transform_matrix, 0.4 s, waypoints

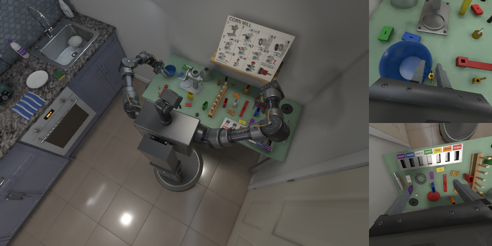R 392 -509 359, 0 0 -100, 0 100 0, 110. L 617 331 48, 1 -71 -70, -99 10 -12, 28. Base. Camera -287 -304 1489, 33 19 -92, 39 -92 -5
right matrix: -1.000 0.000 0.000 0.392 0.000 1.000 0.001 -0.509 0.000 0.001 -1.000 0.359; gripper: 0.110
left matrix: -0.149 -0.989 0.013 0.617 -0.696 0.096 -0.712 0.331 0.703 -0.115 -0.702 0.048; gripper: 0.028
base: 0.000 0.000 0.000

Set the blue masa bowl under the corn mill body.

left matrix: -0.149 -0.989 0.012 0.617 -0.696 0.097 -0.712 0.332 0.703 -0.114 -0.702 0.048; gripper: 0.000
